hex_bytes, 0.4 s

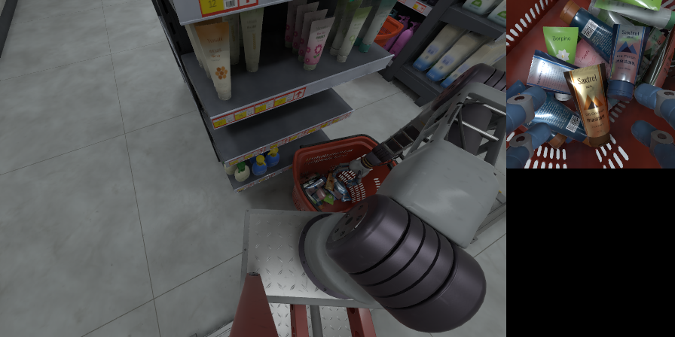R 491 859 363, -33 94 -11, -81 -22 55, 76, tips 18 -46 147, 18 46 147, -18 46 146, -18 -46 147. Base. Camera 1104, 0 90 44, 100 0 0

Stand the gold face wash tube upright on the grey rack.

76A7878977E47CA628654800800800800800800800800800800800800800800800
